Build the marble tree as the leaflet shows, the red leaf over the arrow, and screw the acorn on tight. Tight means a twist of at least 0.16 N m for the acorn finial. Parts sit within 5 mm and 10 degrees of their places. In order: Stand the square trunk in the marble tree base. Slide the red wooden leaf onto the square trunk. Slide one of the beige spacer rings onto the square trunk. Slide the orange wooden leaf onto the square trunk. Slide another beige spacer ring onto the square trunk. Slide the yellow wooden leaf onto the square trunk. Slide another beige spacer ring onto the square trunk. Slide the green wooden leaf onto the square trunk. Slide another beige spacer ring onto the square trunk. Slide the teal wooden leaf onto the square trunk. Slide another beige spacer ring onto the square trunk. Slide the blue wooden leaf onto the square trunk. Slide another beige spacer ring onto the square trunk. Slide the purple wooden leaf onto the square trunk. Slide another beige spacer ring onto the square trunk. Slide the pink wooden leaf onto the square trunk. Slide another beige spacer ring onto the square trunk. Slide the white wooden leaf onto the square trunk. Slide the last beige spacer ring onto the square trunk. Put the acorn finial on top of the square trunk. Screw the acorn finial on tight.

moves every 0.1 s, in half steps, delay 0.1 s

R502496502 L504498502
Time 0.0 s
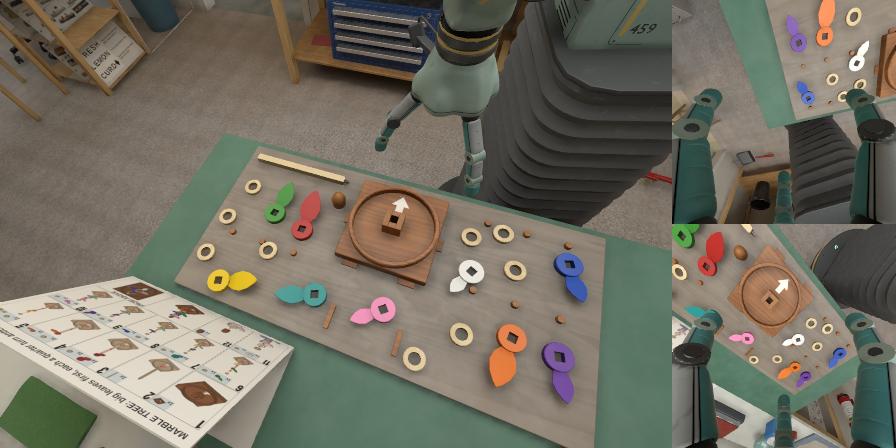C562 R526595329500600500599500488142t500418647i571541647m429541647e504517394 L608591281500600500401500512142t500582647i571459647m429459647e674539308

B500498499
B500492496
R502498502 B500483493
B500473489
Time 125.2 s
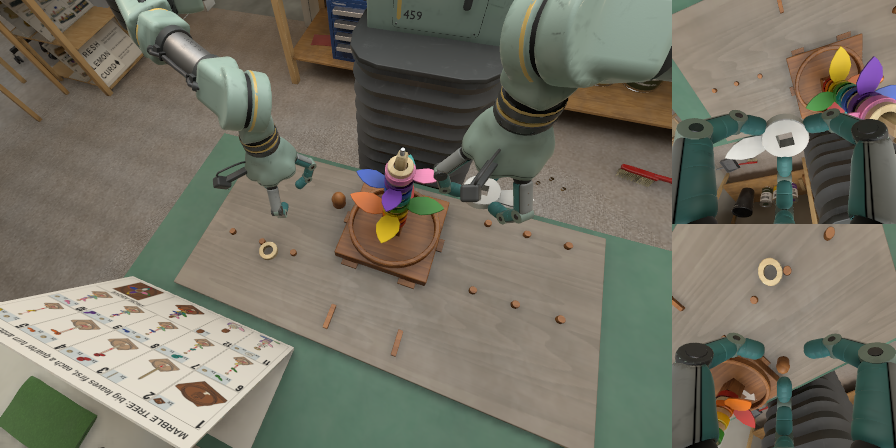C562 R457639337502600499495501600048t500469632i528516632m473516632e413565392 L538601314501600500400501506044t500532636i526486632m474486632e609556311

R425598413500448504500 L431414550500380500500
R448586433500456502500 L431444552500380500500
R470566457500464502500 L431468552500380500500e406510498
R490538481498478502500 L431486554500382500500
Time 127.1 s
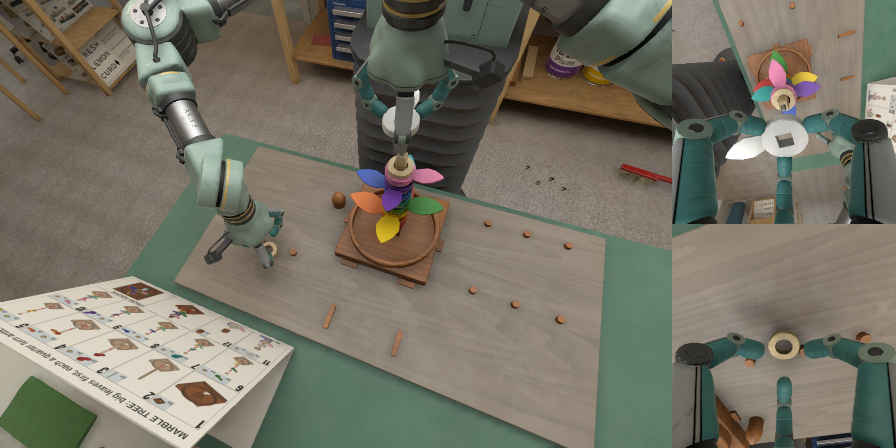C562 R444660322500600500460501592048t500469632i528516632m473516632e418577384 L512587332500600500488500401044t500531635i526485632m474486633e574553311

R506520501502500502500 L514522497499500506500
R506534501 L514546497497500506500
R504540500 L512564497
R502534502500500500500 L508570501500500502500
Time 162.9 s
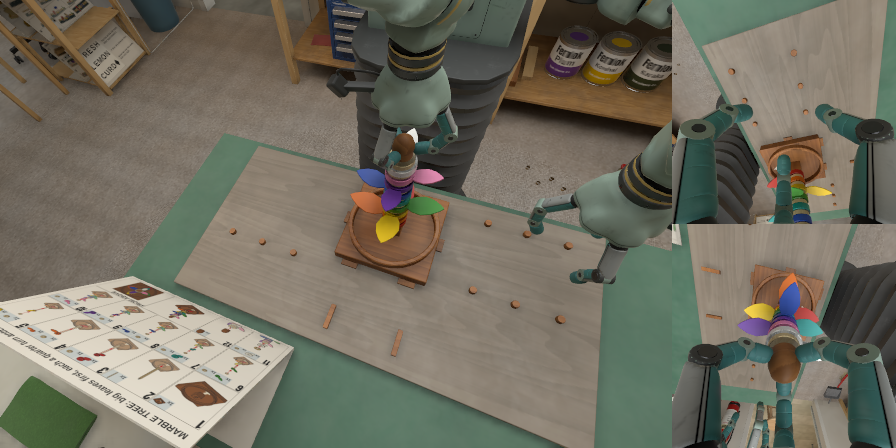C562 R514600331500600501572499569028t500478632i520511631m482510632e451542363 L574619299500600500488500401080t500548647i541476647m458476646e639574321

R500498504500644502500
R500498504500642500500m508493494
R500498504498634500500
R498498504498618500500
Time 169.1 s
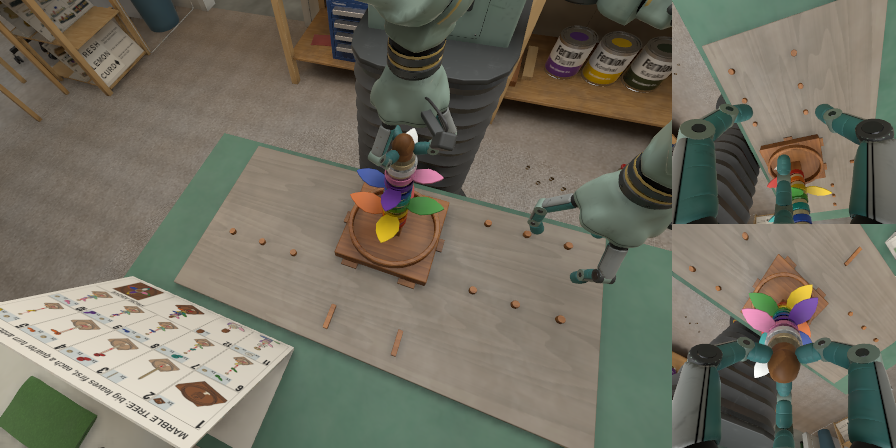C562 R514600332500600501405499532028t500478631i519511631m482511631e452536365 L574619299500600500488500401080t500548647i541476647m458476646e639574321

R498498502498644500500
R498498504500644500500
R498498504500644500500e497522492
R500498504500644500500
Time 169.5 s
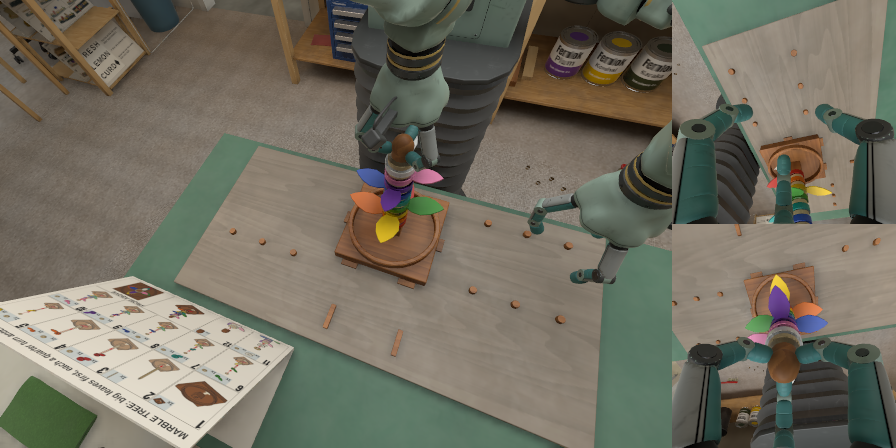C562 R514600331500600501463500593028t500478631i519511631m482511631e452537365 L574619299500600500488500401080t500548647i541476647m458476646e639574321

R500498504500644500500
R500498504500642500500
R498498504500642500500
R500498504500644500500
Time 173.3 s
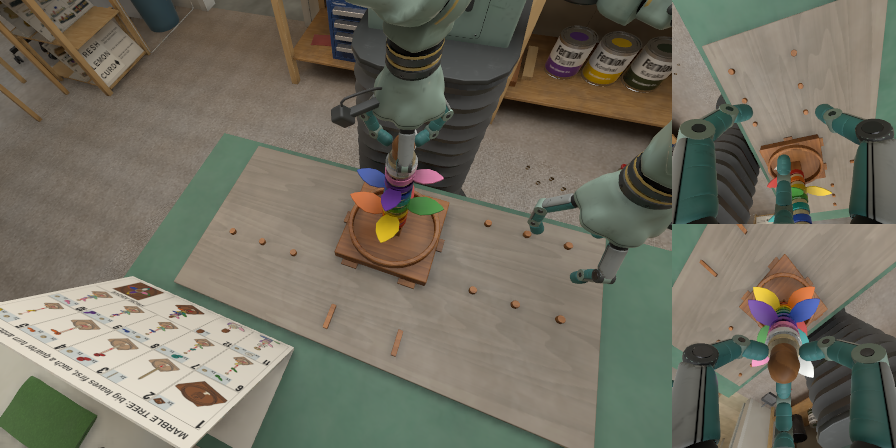C562 R514600331501600501499499600037t500473633i523514633m477513633e451539364 L574619299500600500488500401080t500548647i541476647m458476646e639574321

R500498504500356500500
R498498502500358500500
R498498502500358498500
R498496504500358498500
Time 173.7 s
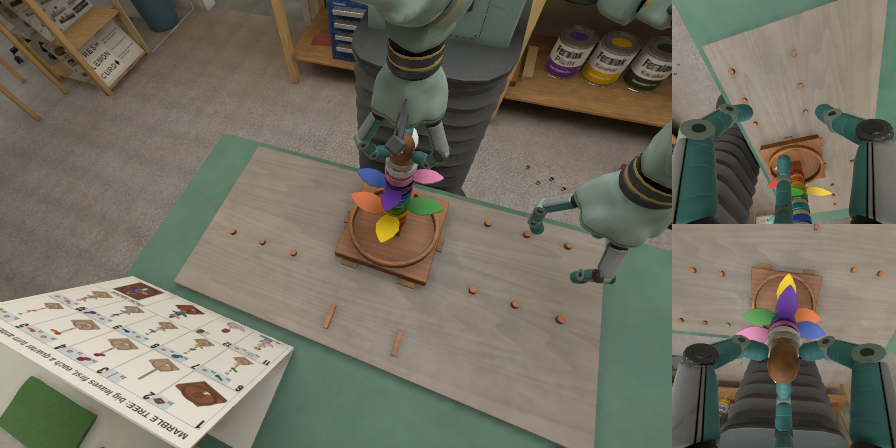C562 R514600331500600501423499564037t500473633i523514633m477513633e452537365 L574619299500600500488500401080t500548647i541476647m458476646e639574321

R500496504498356498500
R500496504498356500500
R500498504498356500500
R500498504500356500500
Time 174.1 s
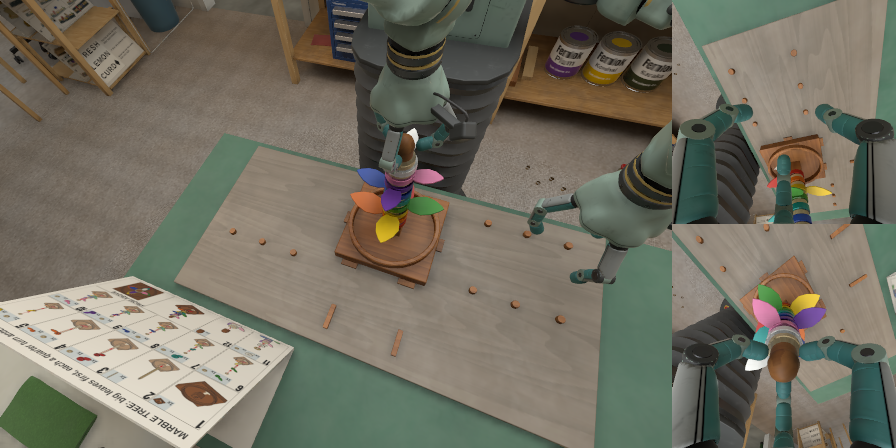C562 R514600331500600500401500483037t500473633i523514633m477513633e452535366 L574619299500600500488500401080t500548647i541476647m458476646e639574321

R498498504500356500500
R498498502500356500500
R498498502500356500500
R500498504500360498500t500505500i497498500m504498500
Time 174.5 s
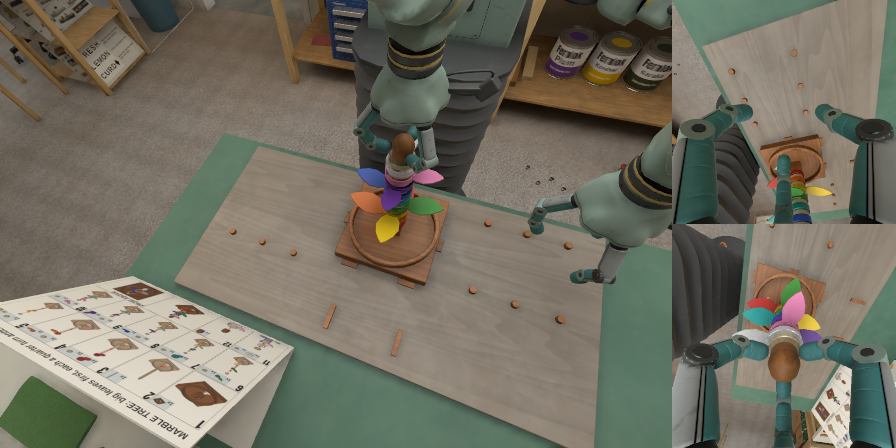C562 R514600331500600500449500414037t500473633i523514633m477513633e453533366 L574619299500600500488500401080t500548647i541476647m458476646e639574321

R500498504500374498500t500508500i493496500m507496500
R500498504500394498500t500504498i495497497m506497497
R498498504500432500500t500499499i499499499m501500499
Rt500504497i493495495m508496495
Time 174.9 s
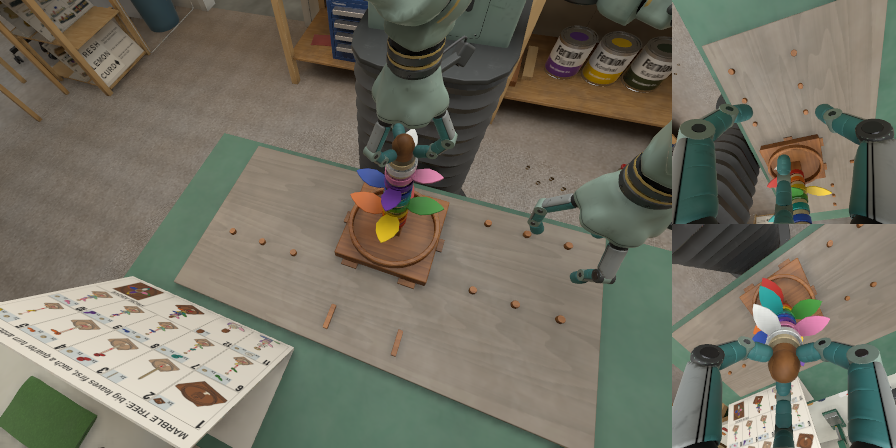C562 R514600331500600500520500402030t500477633i519512633m480511633e453532367 L574619299500600500488500401080t500548647i541476647m458476646e639574321

Rt500510494i486491490m515492490
R500496504t500514492i482489487m519490487
hold
hold
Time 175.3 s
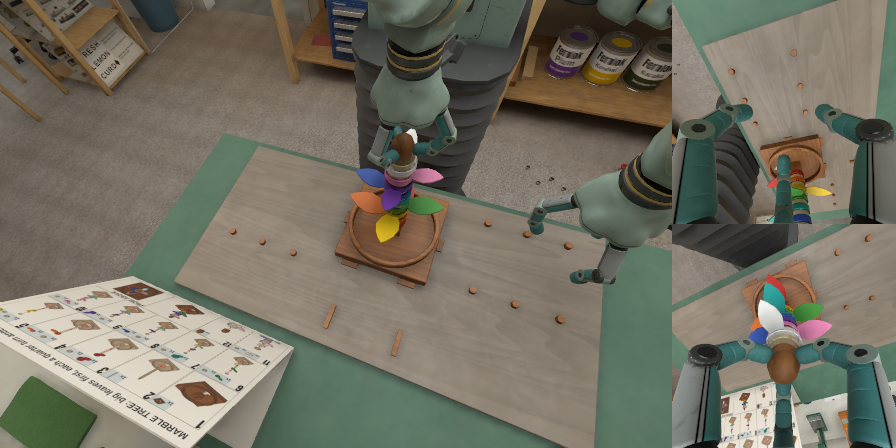C562 R514600331500600501528500404027t500478631i518511631m482510631e453532367 L574619299500600500488500401080t500548647i541476647m458476646e639574321

Ri484490489
hold
R500494504
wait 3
R498498504498522500500
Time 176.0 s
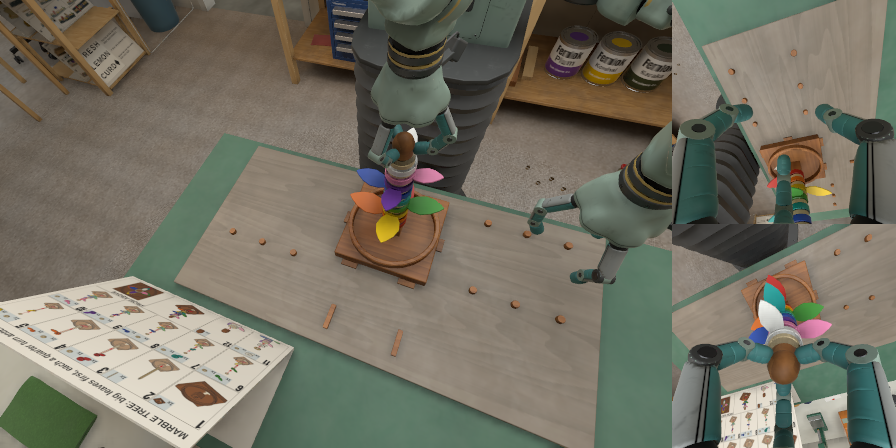C562 R514599332500600501527501404027t500478631i518511631m482510631e453532367 L574619299500600500488500401080t500548647i541476647m458476646e639574321

R498500504498550500500
R498500504500590500500
R500502504500618500500
R500502502500636500500
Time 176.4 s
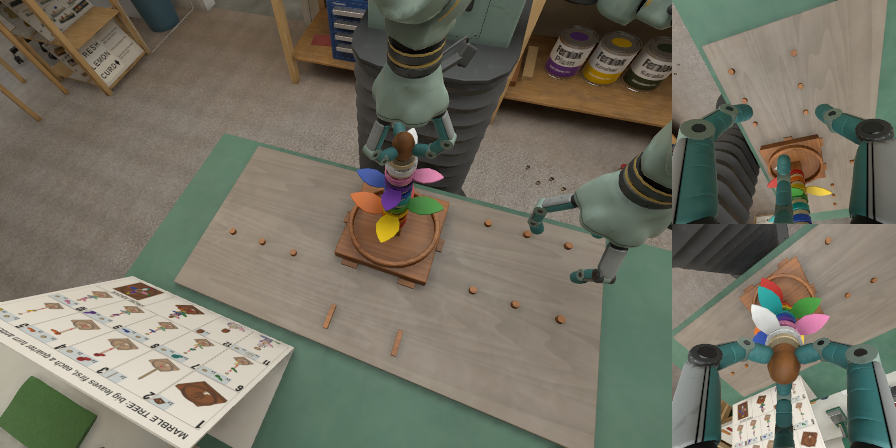C562 R514600332500600500510500401027t500478631i518511631m482510631e453532367 L574619299500600500488500401080t500548647i541476647m458476646e639574321

R500500502500642500500e499516492
R500498502500644500500
R498498504498644502500
R498498504498644502500
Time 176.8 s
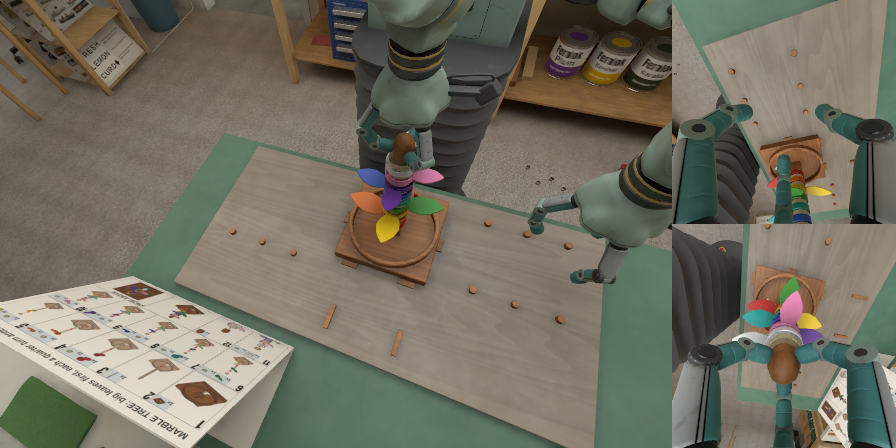C562 R514600332500600501428500431027t500478631i519511631m482510631e453534366 L574619299500600500488500401080t500548647i541476647m458476646e639574321

R498498504498644502500
R500498502500644500500i483489488m516489488
R500498502500644500500
R498498504500644500500
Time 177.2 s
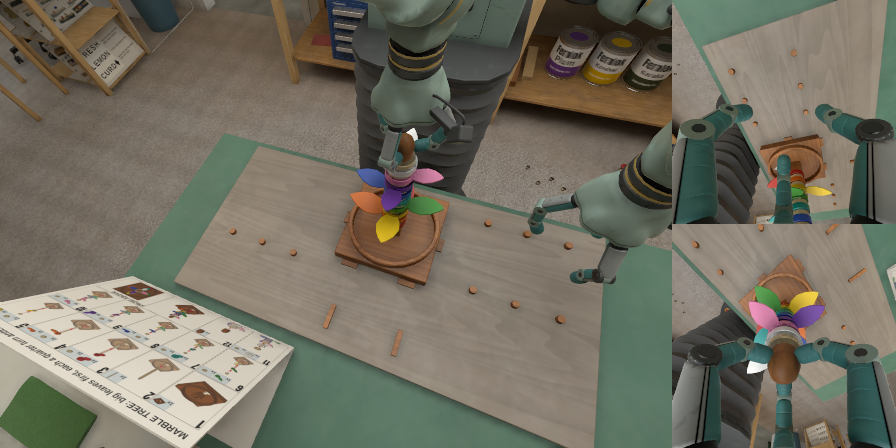C562 R514600332499600501401499510027t500478631i519511631m482510631e453535365 L574619299500600500488500401080t500548647i541476647m458476646e639574321

R498498504500642502500
R498498504500632502500
R500498504500620502500e499518492
R500498504500596502500
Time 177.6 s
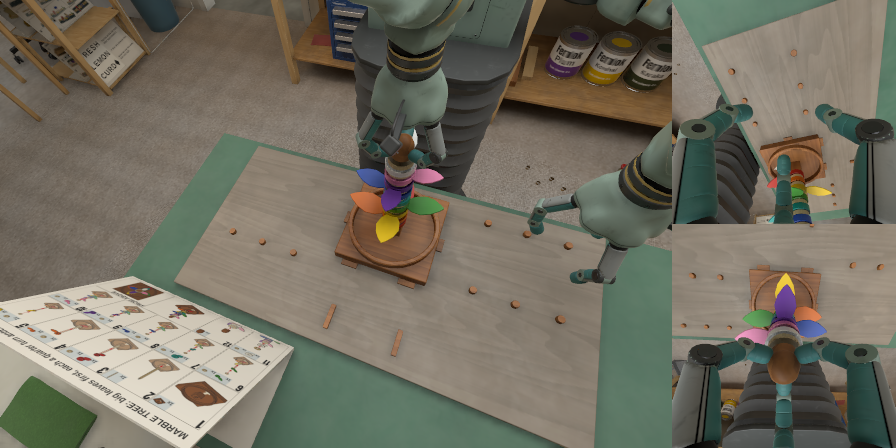C562 R514600331500600501442499581027t500478631i519510631m482510631e452537365 L574619299500600500488500401080t500548647i541476647m458476646e639574321

R500498504500576500500
R498498504500562500500
R498498504500556500500
R498498504500556502500
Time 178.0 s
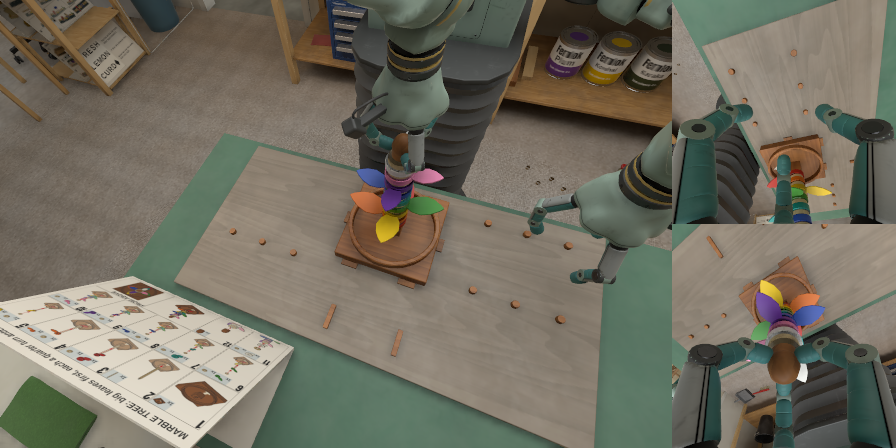C562 R514600331500600501490499599027t500478631i519510631m482510631e451539364 L574619299500600500488500401080t500548647i541476647m458476646e639574321

R500498504502554502500
R500498504502556500500
R500498504500554500500
R498498504500556500500
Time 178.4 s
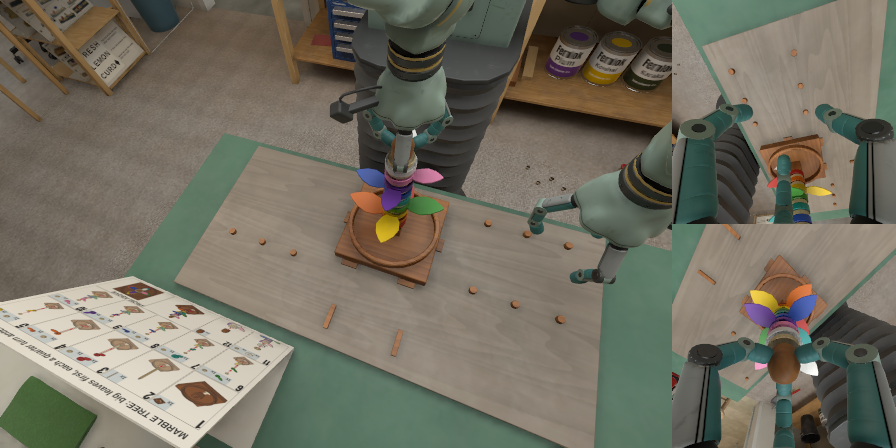C562 R514600332500600501523499597027t500478631i519510631m482510631e451540364 L574619299500600500488500401080t500548647i541476647m458476646e639574321

R498498504500554500500
R500498504500556500500
R500498502500556500500
R500498504500556500500
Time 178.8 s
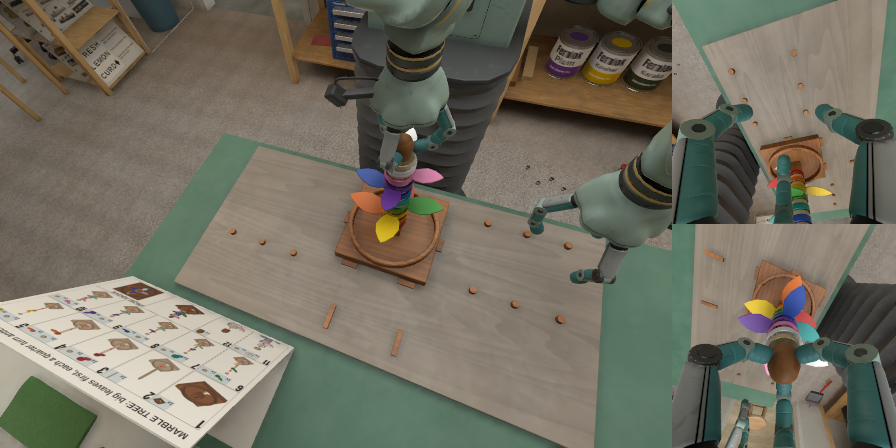C562 R514600332500600501554499584027t500478631i519510631m482510631e451541364 L574619299500600500488500401080t500548647i541476647m458476646e639574321

R498498504502554500500
R498498504502554500500i482491488m515488488
R498498504500554500500
R500498504500544500500m513487489
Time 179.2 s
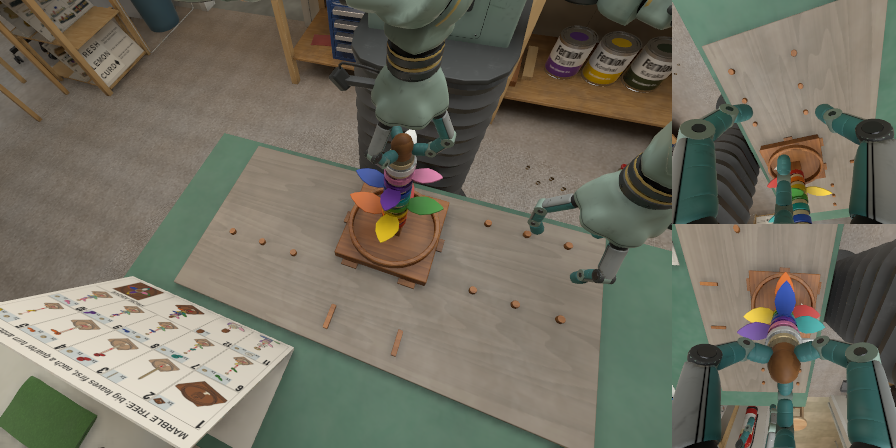C562 R514600331500600501578499562027t500478631i520509631m484511631e451542363 L574619299500600500488500401080t500548647i541476647m458476646e639574321

R498498504500496500500
hold
Ri481493488m513485489
hold
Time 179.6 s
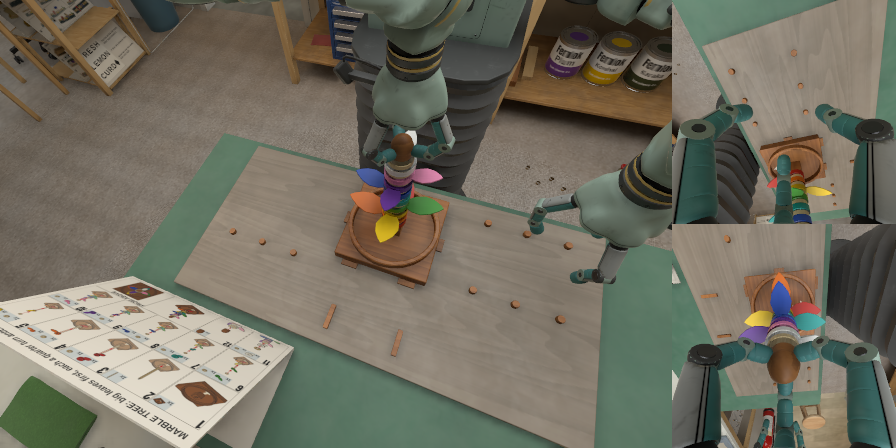C562 R514600332500600501583499556027t500478631i519509631m483511631e451543363 L574619299500600500488500401080t500548647i541476647m458476646e639574321

hold
R500498504500506500500
R500498504500512500500
R500498504500518500500
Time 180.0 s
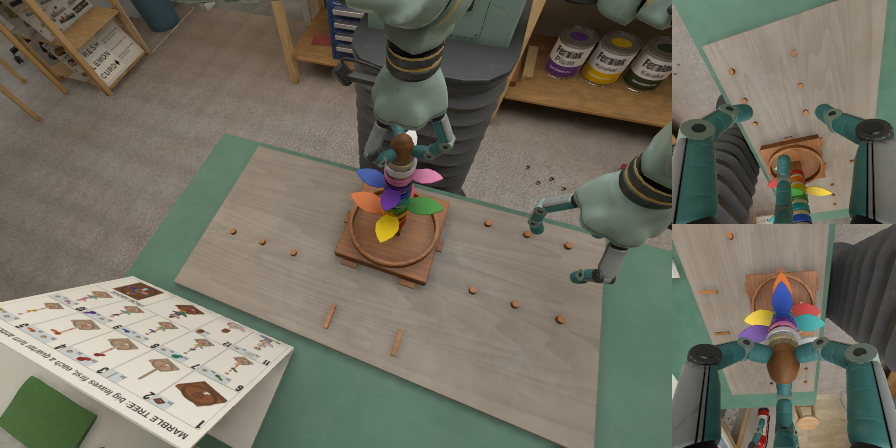C562 R514600331500600501582499557027t500478631i519509631m482510631e451543363 L574619299500600500488500401080t500548647i541476647m458476646e639574321

R498498504500518500500
hold
hold
Ri481494488m513485488
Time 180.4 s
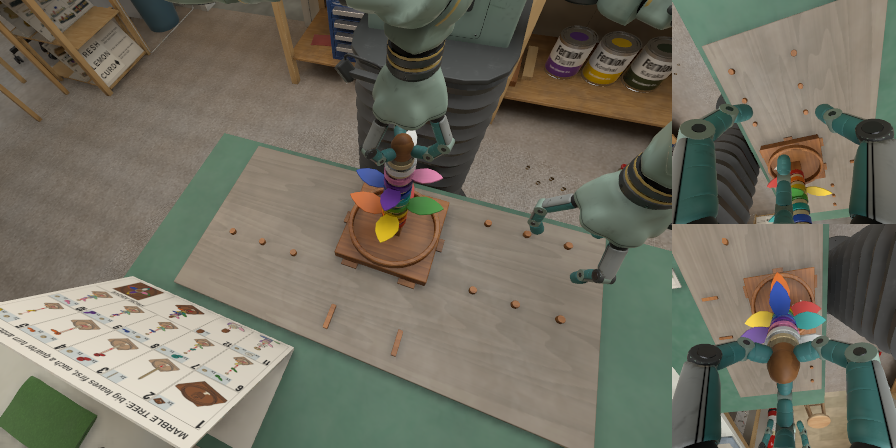C562 R514600332500600501587499549027t500478631i520509631m483511631e451543363 L574619299500600500488500401080t500548647i541476647m458476646e639574321

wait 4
Rm512484488
R498500502
hold
hold
Rt500507497i489497495m507493495
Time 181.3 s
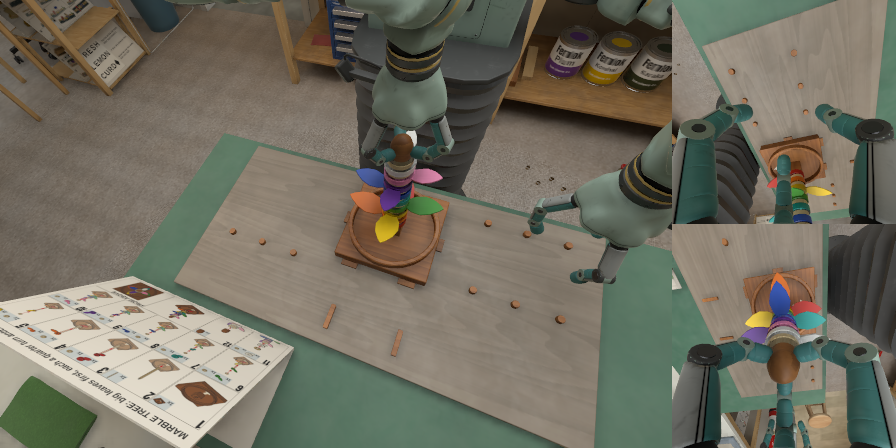C562 R514600331501600501587499549027t500478631i519509631m483511631e451543363 L574619299500600500488500401080t500548647i541476647m458476646e639574321

R498498504t500500501i499500500m501500500
Rt500498500i501501500m499501500
Rt500497500i502501500m498501500
R500500504500502500500t500496500i502502500m497501500
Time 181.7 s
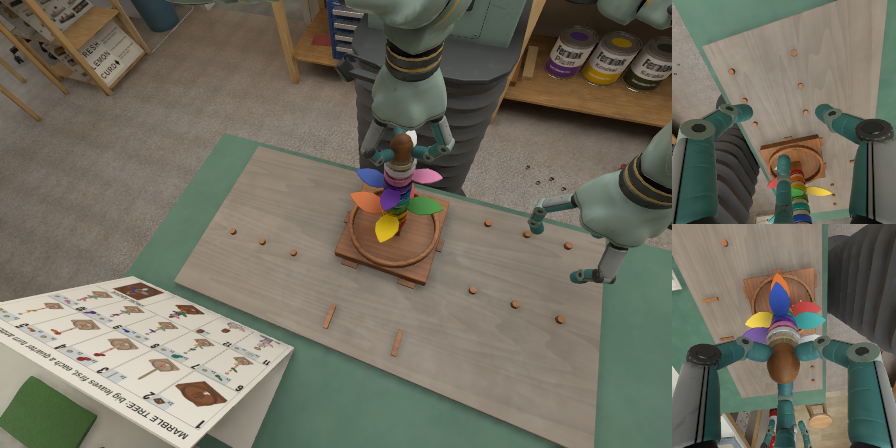C562 R513600331500600501587499549030t500476632i521510632m482512632e451543363 L574619299500600500488500401080t500548647i541476647m458476646e639574321

R500498504t500497500i502501500
Rt500499500
hold
hold
hold
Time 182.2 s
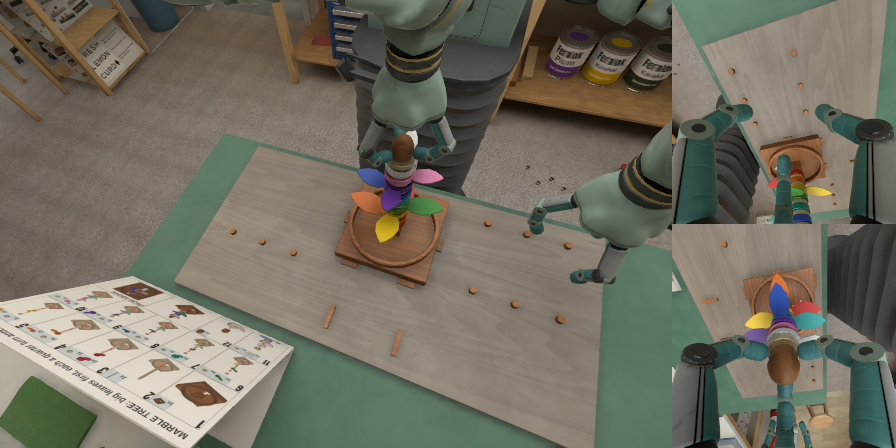C562 R514600332500600501588499548035t500473632i523511632m480513632e451543363 L574619299500600500488500401080t500548647i541476647m458476646e639574321

hold
R498496502
R496482502
R490460499
R471440489
R444430475i500501500m499500500
R412436470m498500500
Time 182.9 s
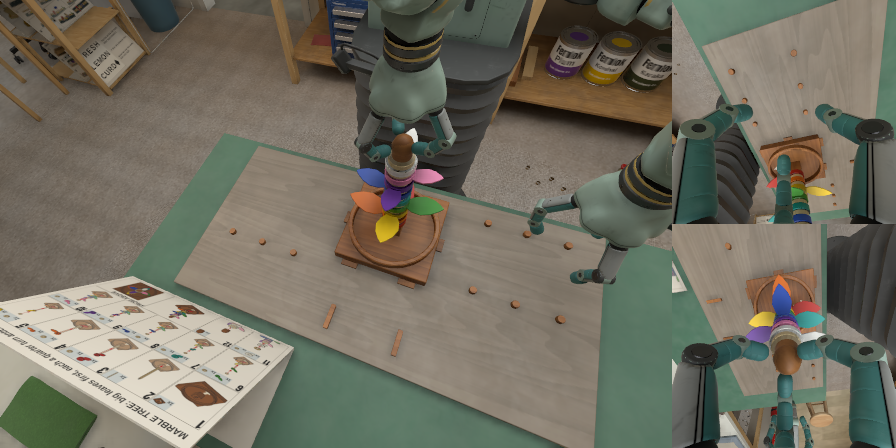C562 R512595331500600501588499548035t500473632i523511632m479513632e450540365 L574619299500600500488500401080t500548647i541476647m458476646e639574321

R389452480i500502500
R375486505t500494502i507505503m492504503
R368526534t500490508i514509513m485508513
R366560558t500481514i517511514m482510514
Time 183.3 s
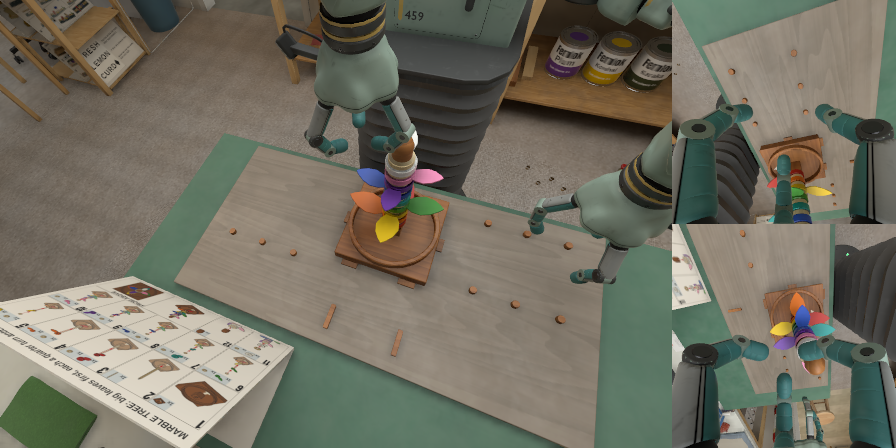C562 R495587326501600501588499548039t500472632i524513633m477514632e442535373 L574619299500600500488500401080t500548647i541476647m458476646e639574321

R367580573i513508510
R369588577t500490506
R371590575t500496502m498501501
R377588571500500502500
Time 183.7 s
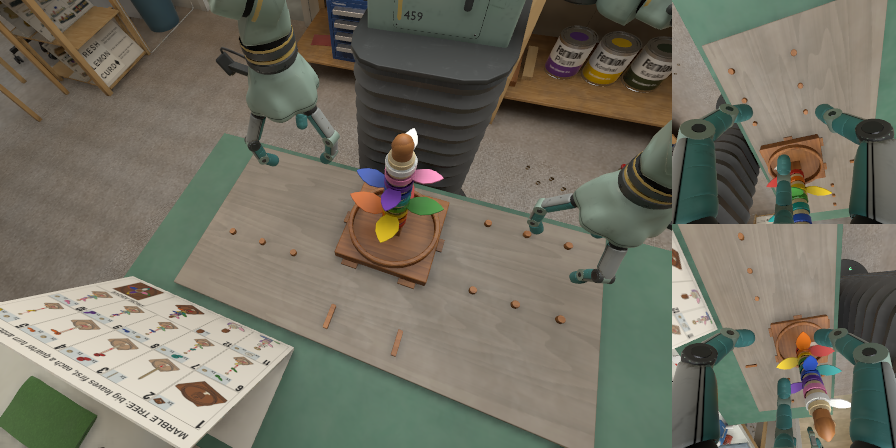C562 R472599337501600501588499548077t500454647i541523646m459524646e422543387 L574619299500600500488500401080t500548647i541476647m458476646e639574321

R388586564
R413574551
R445556533
R472532518
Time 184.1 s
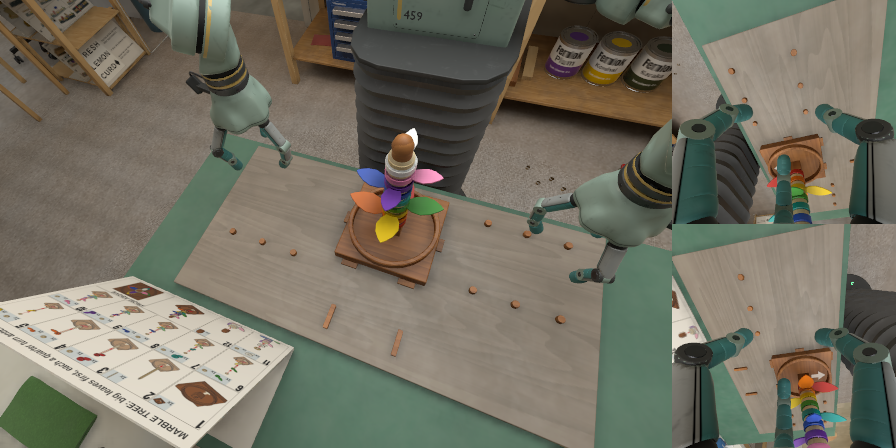C562 R452615348500600501588499548079t500452647i541524646m459524646e409554404 L574619299500600500488500401080t500548647i541476647m458476646e639574321

hold
hold
hold
hold
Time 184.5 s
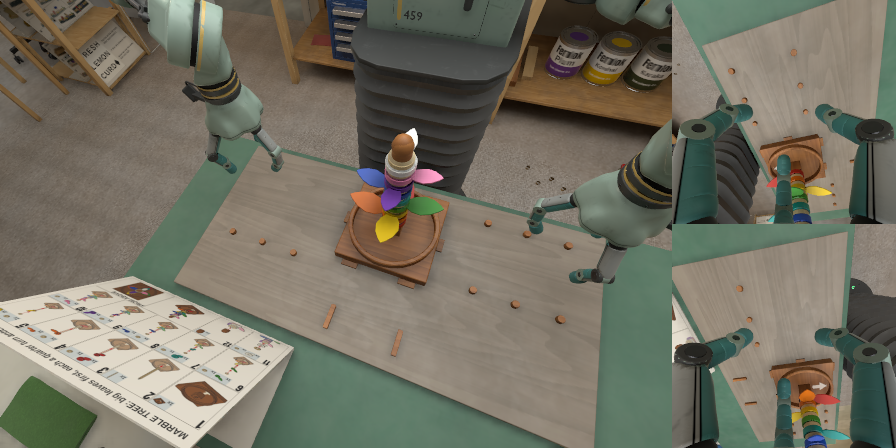C562 R448619350500600501588500548079t500452647i541524646m459524646e407556407 L574619299500600500488500401080t500548647i541476647m458476646e639574321

hold
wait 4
R502498500
hold
R502498500
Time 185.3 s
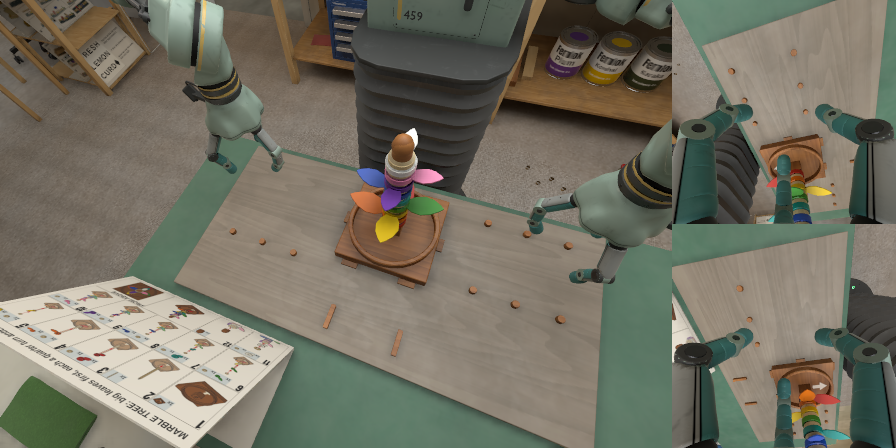C562 R448619350500600501588500548079t500452647i541524646m459524646e407556407 L574619299500600500488500401080t500548647i541476647m458476646e639574321

hold
hold
hold
hold
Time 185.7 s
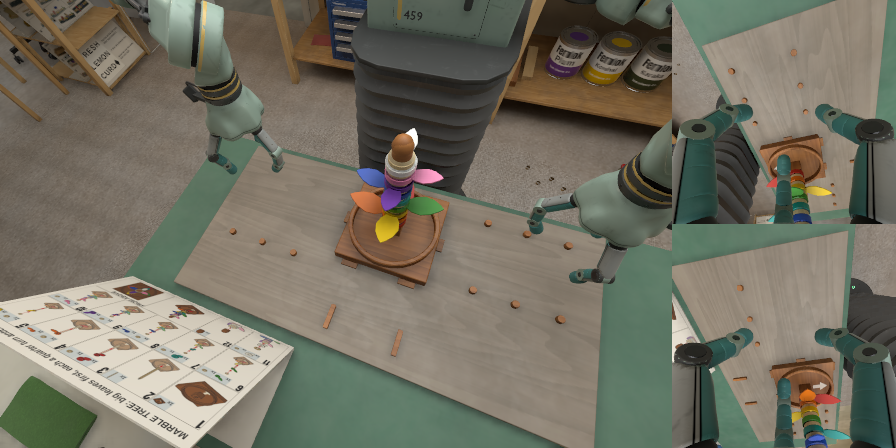C562 R448619349500600501588500548079t500452647i541524646m459524646e407556407 L574619299500600500488500401080t500548647i541476647m458476646e639574321

hold
hold
hold
hold
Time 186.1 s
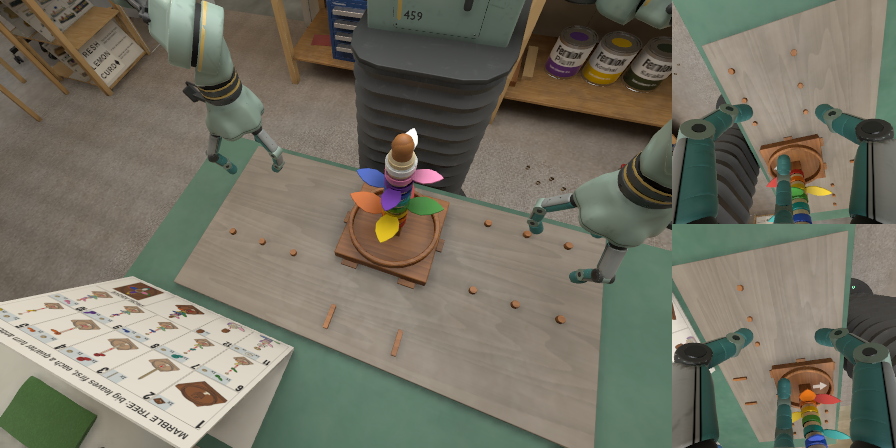C562 R448619349500600501588500548079t500452647i541524646m459524646e407556406 L574619299500600500488500401080t500548647i541476647m458476646e639574321

done
